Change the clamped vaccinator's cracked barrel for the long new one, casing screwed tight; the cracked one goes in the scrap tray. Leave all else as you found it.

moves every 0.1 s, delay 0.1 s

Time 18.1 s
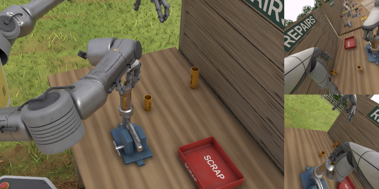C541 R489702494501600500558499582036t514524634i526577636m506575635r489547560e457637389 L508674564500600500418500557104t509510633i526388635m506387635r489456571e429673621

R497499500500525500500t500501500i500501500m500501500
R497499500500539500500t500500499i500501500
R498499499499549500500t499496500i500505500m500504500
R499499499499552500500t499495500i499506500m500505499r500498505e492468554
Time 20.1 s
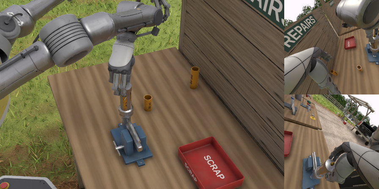C541 R488702494499600500469499405047t513519634i526582635m507582635r489543571e455629449 L508674564500600500418500557104t509510633i526388635m506387635r489456571e429673621

Rt500503500i500497500m500497500
R499499499500498500500t501506500i500493500m500493500
R499499499500497499500t501509500i500495500
R499499499500497499500t501504500i500495500m500495500
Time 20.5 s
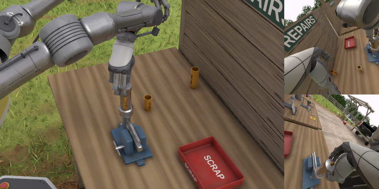C541 R488702494499600499470499405039t514523634i526577635m507577635r489543571e455629449 L508674564500600500418500557104t509510633i526388635m506387635r489456571e430673621

R499499498500494500500t500499500i500499500m500498500
R499499498500487500500t501513497i499492498m500494498r500501499e496494502
R499499499501476500500t503529491i498486496m499488495r501500497
R499499499501462500500t504539486i498481494m499483493
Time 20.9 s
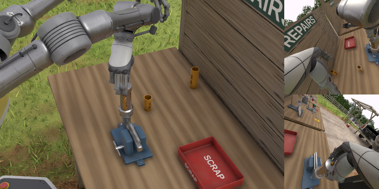C541 R488702494500600499485499401035t514524634i526576635m507575635r489544571e453625448 L508674564500600500418500557104t509510633i526388635m506387635r489456571e429673621

R499499499500453500500t504538486r500500497
R500498498500450499500t504537486i498480494m500483494r500500497e492479481
R500498499500450500500t504537486r500500497
R500498499500450500500t503537487r500500497
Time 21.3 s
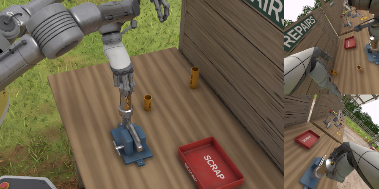C541 R488702494500600500552500415033t515526634i526575635m506574635r489543566e450617440 L508674564500600499418500557104t509510633i526388635m506387635r489456571e430673621

R500499499501450500500t503535488i497481495m500484494r500501497
R500499500501449500500t503533489i497483496m500486495r500501497e501494457
R499499500500450500500t502530490i498484496m500487495r500501497
R499499500500450500500t502528491i498485496m500488496r500501498
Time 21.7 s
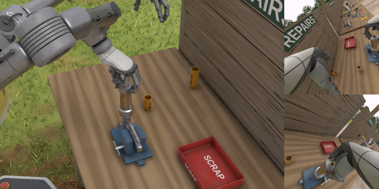C541 R488702494500600499597500474033t514526634i526576635m506574635r489544563e449613421 L508674564500600500418500557104t509510633i526388635m506387635r489456571e429673621

R499499500501450500500t502526492i498485496m500488496
R498499500501450501500t501525492i498486496m500489496r500502499
R498499500501450501500t501525493
R498499500501451501500t501525493
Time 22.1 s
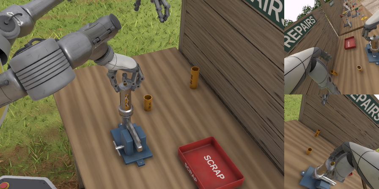C541 R488702494500600499588500547033t515526634i526576635m506575635r489546561e453624398 L508674564500600500418500557104t509510633i526388635m506387635r489456571e429673621

R498499500501461500500t502528491i498484496m500487495
R498499500501479500500t502529491
Rt502530491
Rt502531490i498483495m500486495
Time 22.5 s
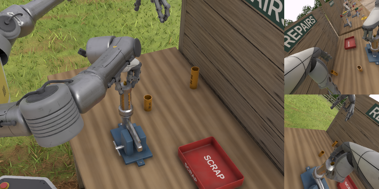C541 R489702494501600500558500581033t514525634i525575635m506574635r489547560e456635390 L508674564500600500418500557104t509510633i526388635m506387635r489456571e429673621

Rt502531490
R498499499500500500500t502531490m500487495
Rt502531490i498484496
R498499499t502531490
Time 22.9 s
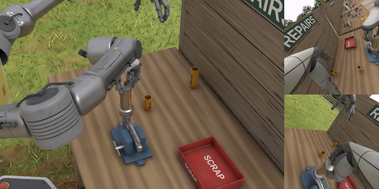C541 R489702494501600500558499581033t514525634i526576635m507574635r489547560e456636390 L508674564500600500418500557104t509510633i526388635m506387635r489456571e429673621

Rt501531490
R499499499500500500500t501530490
Rt501530490
Rt501531490
Rt501530490
R498499499t501523494i498488497m500490497
R497499500500502500500t500508498i499496499m500497499
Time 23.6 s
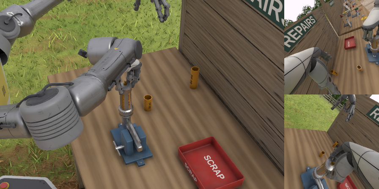C541 R489702494501600501558499581033t514525634i526576635m507574635r489547560e456636390 L508674564500600500418500557104t509510633i526388635m506387635r489456571e429673621

R497499500500504500500t500499500i500501500m500501500
R497499500500510500500
R497499500499518501500i500501500
R497499500499531501500t500500499i500501500m500500499
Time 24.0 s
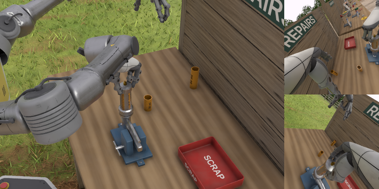C541 R488702494500600500570500572038t514523634i526577636m507577635r489547560e455631393 L508674564500600500418500557104t509510633i526388635m506387635r489456571e429673621

R498499499500544500500t500498500i500503500m500502500
R499499499500550499500t499495500i500505500m500505500r500499503
R499499499499552499500m500505500r500499506e491472557
R499499499499552499500t500498500i500502500r500499506
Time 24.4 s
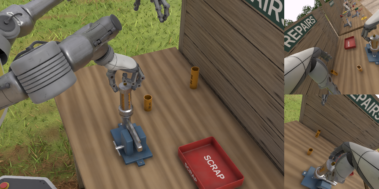C541 R488702494499600501599501511046t513519634i526582636m507582635r489546563e451617411 L508674564500600500418500557104t509510633i526388635m506387635r489456571e429673621

R500498499499552499500m500501500r500499506
R500499498499552499500m500499500r500498505
R499499498498552500500e498505551
R498499499499552500500r500499502
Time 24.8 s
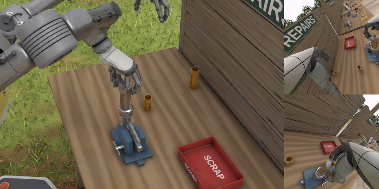C541 R488702494500600501579501439047t513519634i526582636m507582635r489544570e450615433 L508674564500600500418500557104t509510633i526388635m506387635r489456571e430673621

R498499500499552500500
R499500499499551500500
R499500499499551500500
R499500498499551500500
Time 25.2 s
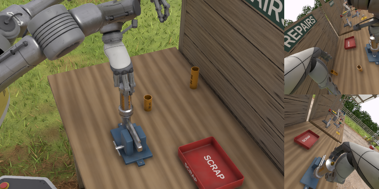C541 R488702494500600500514500401047t513519634i526582636m507582635r489543571e453623446 L508674564500600500418500557104t509510633i526388635m506387635r489456571e430673621

R499499498500547500500e510524514
R499499499500530500500
hold
hold
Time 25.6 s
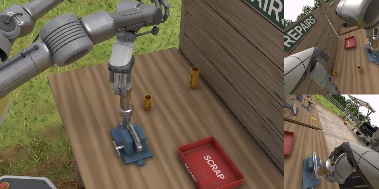C541 R488702494500600499469499405047t513519634i526582636m507582635r489543571e455629449 L508674564500600500418500557104t509510633i526388635m506387635r489456571e429673621

hold
R499499498500499500500t500501501i500498500m500499501
R499500498500498500500t501505501i500494500m500495500
R499499499500497500500t501508500
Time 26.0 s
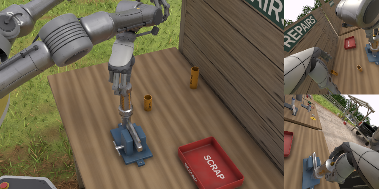C541 R488702494500600499470499405043t514520634i526580636m507580636r489543571e455629449 L508674564500600500418500557104t509510633i526388635m506387635r489456571e429673621

R499499499500496500500t501505500i500494500m500494500
R498499499500491500500t500500499i500494500m500495500
R498499498501483500500t500501500i500499500m500499500
R499499498501468500500t501516497i499493498m500495498r500500499
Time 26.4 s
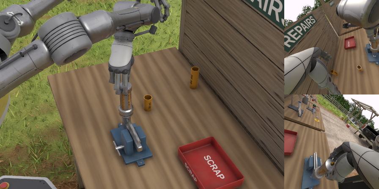C541 R488702494500600499480499402037t514523634i526576636m507576636r489543571e455628449 L508674564500600500418500557104t509510633i526388635m506387635r489456571e429673621

R500498499500456500500t503531491i498486496m500489495r500500497
R499497499500451499500t505540485i497480494m499483493
R498497499500450499500t504539485r500500497e492479477
R499496499500450500500t504539485i497479493m499482493r500500497
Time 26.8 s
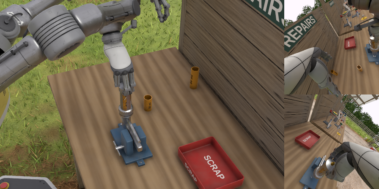C541 R488702494500600500552500415033t515526634i525576635m506575635r489543568e451618441 L508674564500600499418500557104t509510633i526388635m506387635r489456571e429673621

R499496499500450500500t504537486r500500497
R499496498501450500500t503534488i498480494m500484494r500500497e500492459
R499496499501450500500t503532489i498482495m501486495r500501497e501496454
R499496499501450500500t502529491i498484496m501488496r500501497
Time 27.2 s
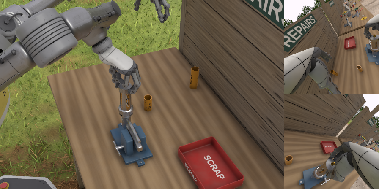C541 R488702494500600499597500474033t515526634i526575635m506575635r489544564e450614423 L508674564500600499418500557104t509510633i526388635m506387635r489456571e429673621

R499496499501450500500t502526492i498486496m501489496r500501497
R499496499501450500500t501523493m500489496r500501498
R498496499501451500500t501522494i499487497m500490497
R498496499501451500500t501521494r499502499
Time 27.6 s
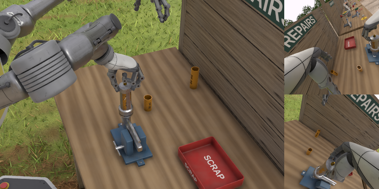C541 R488702494500600499592500539034t514526634i526576636m506575635r489545561e452619406 L508674564500600499418500557104t509510633i526388635m506387635r489456571e429673621

R498496499501454500500t501524493i498486496m500489496
R499496499501470501500t501524493m500488495e510533479
R499496500501488501500t501526492i498485496m500487495e504514493
R498496500t501528492i498484496m500487495
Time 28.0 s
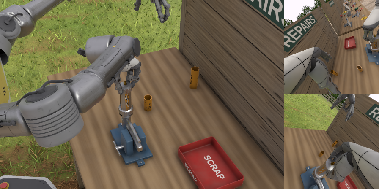C541 R488702494501600500558500581034t514525634i526576635m507575635r488547560e456635390 L508674564500600500418500557104t509510633i526388635m506387635r489456571e429673621

Rt501529491m500487495
Rt501523494i498487497m500489496
R498497499500502500500t500509498i499495499m500496499
R498498499500503500500t500499500i500501500m499500500
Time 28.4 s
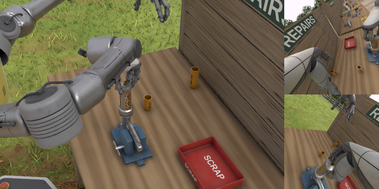C541 R488702494500600500559500581034t514525634i526576636m507575635r488547560e456635390 L508674564500600500418500557104t509510633i526388635m506387635r489456571e429673621

R498499499500509500500m500501500
R498500499500516500500i500501500
R498500499499530500500t500500499i500501500m500501500
R498500499499544501500t500498500i500502500m500502500
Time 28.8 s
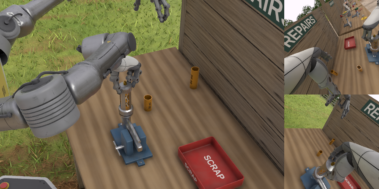C541 R488702494500600500573500568038t514523634i526578636m507578636r488547560e455630392 L508674564500600500418500557104t509510633i526388635m506387635r489456571e429673621

R499499500500550500500t499494500i499506500m500505500r500499503
R499499500499552499500t499495500i499504499m500505499r500499505
R499499499499552499500t500498500m500503499r500499506e493481559
R499499498499552499500r501499506
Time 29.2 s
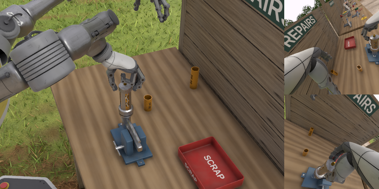C541 R488702494499600501600501492048t513519634i525582635m507583635r489546565e450615417 L508674564500600500418500557104t509510633i526388635m506387635r489456571e429673621

R499500498499552499500m500499500r501499505
R499500499499552500500r500498504
R499500499499551501500e501511547
R498500499499551501500
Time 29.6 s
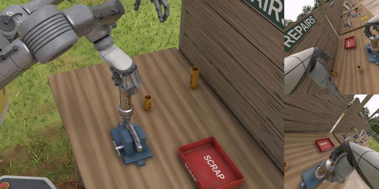C541 R488702494500600501566501425047t513519634i525583635m507582635r489543571e450616437 L508674564500600500418500557104t509510633i526388635m506387635r489456571e430673621

R498500499499551500500
R498500499499551500500
R499500499500552501500
R499500499500549501500
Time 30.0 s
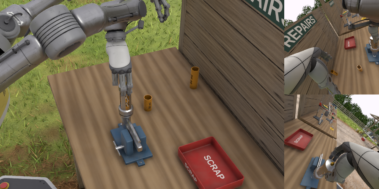C541 R488701494501600500495500400047t513519634i525583635m507582635r489543571e453625448 L508674564500600500418500557104t509510633i526388635m506387635r489456571e429673621

R499500498500532501500
hold
R498500498500502500500
R498499499
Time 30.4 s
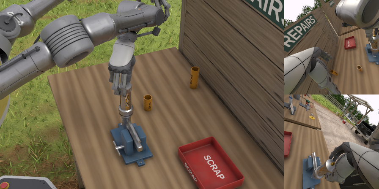C541 R488702494500600500467500406047t513519634i525583635m507582635r489543571e456630449 L508674564500600500418500557104t509510633i526388635m506387635r489456571e429673621

Rt500501500m500499500
R499499499500499500500t501504500i500496500m500496500
R499499499500498500500t501508500i500493500m500492500
R499499499500497500500t501506500i500490500m500496500
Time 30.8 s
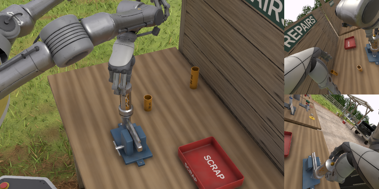C541 R488702494500600500468499405039t514523634i525579635m506578635r489543571e455629449 L508674564500600500418500557104t509510633i526388635m506387635r489456571e429673621

R498499499500496500500t500499500i500497500m500496500
R498499499500491500500t500505499
R499499499500484500500t502521495i499493498m500491497r500501498e494492502
R499499499501470500500t504535488i498485496m500485494r500500497
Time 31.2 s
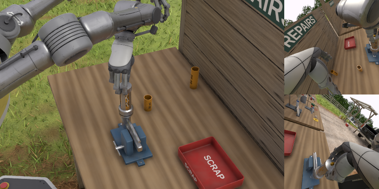C541 R488702494499600499482499402035t514525634i526577635m506575635r489543570e454627449 L508674564500600500418500557104t509510633i526388635m506387635r489456571e429673621

R499498498500457500500t504538486i498482495m500483493r500500497
R499498498500450499500t504538486i498481495m499481493r500500497
R499497498500449499500t504537486r500500497
R500497498501449500500t504537486r500501497
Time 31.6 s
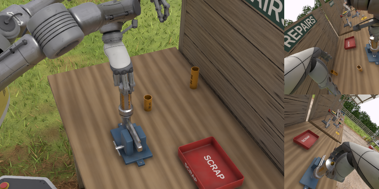C541 R488702494500600499550499413033t515526634i526576635m506574635r489544566e450618441 L508674564500600499418501557104t509510633i526388635m506387635r489456571e429673621

R500497499500449500500t504536487i497483495m500483493r500501497e497486465
R499497499500450500500t503534488i498484496m501485494r500501497
R499496499500450500500t503531490i498486497m501486495r500501497
R499496499501449500500t502529490m501487495r500501497e504504449
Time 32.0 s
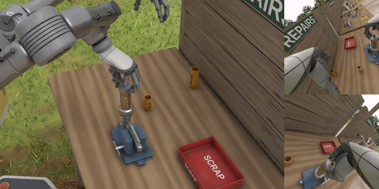C541 R488701494500600499596500472033t515526634i526576635m506575635r489545562e450614424 L508674564500600499418500557104t509510633i526388635m506387635r489456571e429673621

R499497500501449500500t502528491i498487496r500501498e506511447
R499497500501449500500t502526492m500488495r500501499
R498497500501449501500t502525493i499488497m500488496
R498497500501450501500t502526492
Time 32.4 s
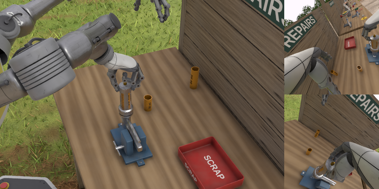C541 R488701494500600499588500547034t515526634i526576635m507575635r489546560e453622401 L508674564500600500418500557104t509510633i526388635m506387635r489456571e429673621

R498497500501452500500t502527492i498487497m500487495
R498497500501468500500t502527492
R498497500501487500500t502528492i498486497m499486495
Rt502529491
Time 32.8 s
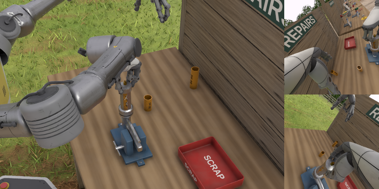C541 R488701494500600500558500581034t514526634i526576635m507575635r489546560e456635390 L509674564500600500418500557104t509510633i526388635m506387635r489456571e429673621

Rt502529491
R498497499t502525493i499489497m500489496
R498498499500501500500t500511498i499495499m500495499
R498498500500503500500t500499500i499500500m501500500
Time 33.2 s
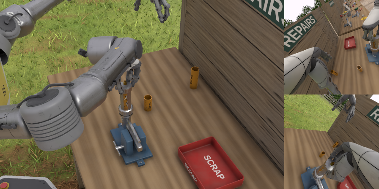C541 R488701494500600500557499582034t514525634i526576635m506575635r489546560e456636389 L508674564500600500418500557104t509510633i526388635m506387635r489456571e429673621

R498499500500508500500i500501500m500501500
R498500499500515500500
R497501499499529500500t500501500i500501500m500501500
R498501499499543500500t500499500i500502500m500502500
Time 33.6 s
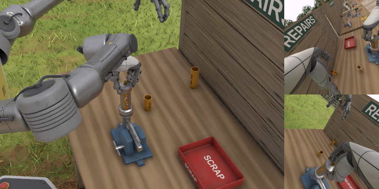C541 R488702494500600501576500565038t514523634i526578636m506577636r489546560e454628395 L508674564500600500418500557104t509510633i526388635m506387635r489456571e429673621

R499499499499550500500t499494499i500506499m500505499r500499502
R500498499499552499500t499495500i500506500m500505499r500499505
R500499498499553499500t500498500i500503500m501504499r501497507
R499500498499553499500m501501500r500498507
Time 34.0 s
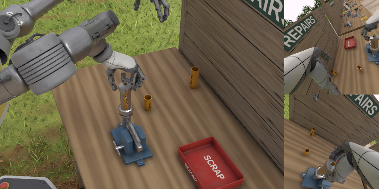C541 R488701494499600501600501496049t513518634i526583635m506583635r489545565e451616415 L508674564500600500418500557104t509510633i526388635m506387635r489456571e429673621

R499500499499552499500i500499500r500499505
R499499499499552500500i500499500r500500503e498504552
R499499499499552500500r500500502
R498499498498552500500
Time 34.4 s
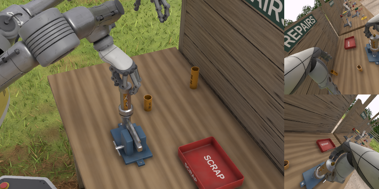C541 R488701495500600501568501427047t513519634i526582635m507583635r489543571e451617436 L508674564500600500418500557104t509510633i526388635m506387635r489456571e430673621

R498500498499552501500
R499501498499552501500e505521531
R499500498499552500500e503518528
R498499499499550500500
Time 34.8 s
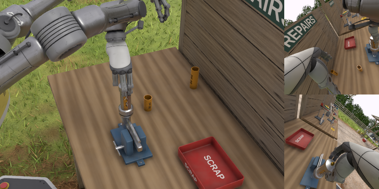C541 R488702494500600500497500400047t513519634i526582635m507583635r489543571e453624448 L508674564500600500418500557104t509510633i526388635m506387635r489456571e430673621

R499499499500534500500
hold
R499499498500502500500
R498499499500500500500
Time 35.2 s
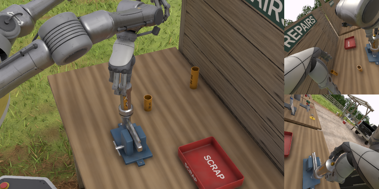C541 R488701494500600499467500405047t513519634i526582635m507583635r489543571e455628449 L508674564500600500418500557104t509510633i526388635m506387635r489456571e429673621

Rt500501500i500499500m500499500
R499500499500499500500t501504500i500496500m500496500
R499500499500498500500t501508500i500492500m500493500
R498499499500497500500t501504500i500495500m500495500
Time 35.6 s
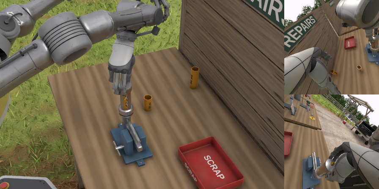C541 R488702494500600499468499405042t514522634i526580635m507580635r489543571e455628450 L508674564500600500418500557104t509510633i526388635m506387635r489456571e429673621

R498499499500497500500t500499500i500495500m500495500
R498499499501492500500t500503499i500497499m500499499
R499499499501485500500t502520496i499491498m500493498r500500498
R499498499500471500500t503534489i498484495m499487495r500500497e492486499
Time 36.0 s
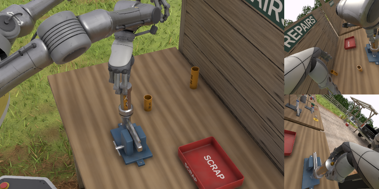C541 R488702494500600500478500403037t514523634i526576635m507576635r489543571e454627449 L508674564500600500418500557104t509510633i526388635m506387635r489456571e429673621

R499498499500458500500t504539486i497481495m499483494r500500497
R498498498500451499500t504537486i497480494r500500497
R499497498500449499500t504537486i497479494m500482494r500500497
R499497498500449500500t504537486i498479494m500483494r500500497e493481472
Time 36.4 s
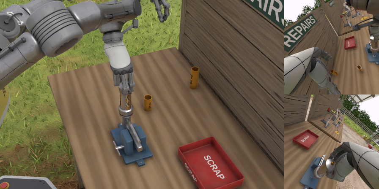C541 R488702494500600500548500413033t515526634i525576635m506575635r489543566e450617442 L508674564500600499418500557104t509510633i526388635m506387635r489456571e429673621

R499496499500450500500t503535487i498480494r500501497
R499496499500450500500t503533488i498482495m500485494r500501497
R499496499501449500500t502530490i498484496m500487495r500501497
R499496499501449500500t502528491e505503449
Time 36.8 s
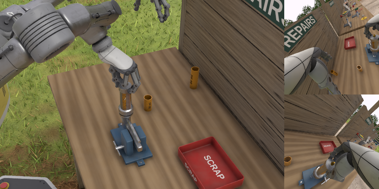C541 R488701494500600499596500471033t515526634i526576635m506575635r489544563e449613425 L508674564500600499418500557104t509510633i526388635m506387635r489456571e430673621

R499496500501450500500t502527492i498485497m500488496r500501498e506510448
R499496500501450500500t502526492i498486496e509520446
R499497500501449500500t501525492m500489496r500502499e512530446
R498497500501450500500t501523493i498487496
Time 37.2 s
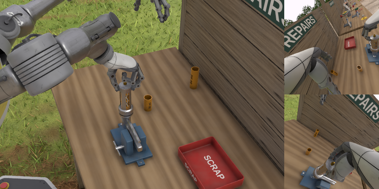C541 R488701494500600499590500545033t514526634i526576635m506575635r489546561e451620402 L508674564500600500418500557104t509510633i526388635m506387635r489456571e429673621

R498496500501451500500t501524493i498487497
R499496500501466500500t501526492i498486496m500488495e515546472
R498496499501485500500t502528491i498485496
Rt502528491m500488496
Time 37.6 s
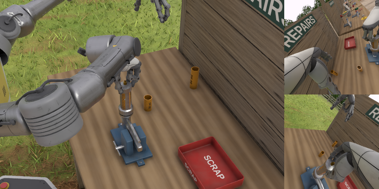C541 R488701494501600500558499582033t514526634i526576635m506575635r489547560e456635390 L508674564500600500418500557104t509510633i526388635m506387635r489456571e429673621

R498497500t502528491
Rt501526492i498487496m500489496
R498497500500501500500t500512498i499494499m500495499
R498498500500502500500t500499500i500501500m500500499
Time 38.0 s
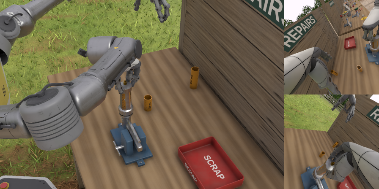C541 R488701494501600500558499582034t514525634i526576635m506575635r489547560e456635390 L508674564500600500418500557104t509510633i526388635m506387635r489456571e429673621

R498499500500507500500m500501500
R498500499500515500500i500501500
R497500499499528500500t500501500i500501500m500501500
R498500499499541500500t500499500i500502500m500502500
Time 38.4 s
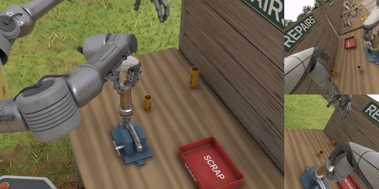C541 R488701494500600500575500566038t514523634i526577635m506578635r489547560e454628395 L508674564500600500418500557104t509510633i526388635m506387635r489456571e429673621

R499500499500549500500t499495500i500506500m500505500r500499502
R499499499500551500500m500506500r500498505e491471554
R500499498499552499500t500497500i499502500m500504500r500499506
R499499498498552499500m501500500r500499506
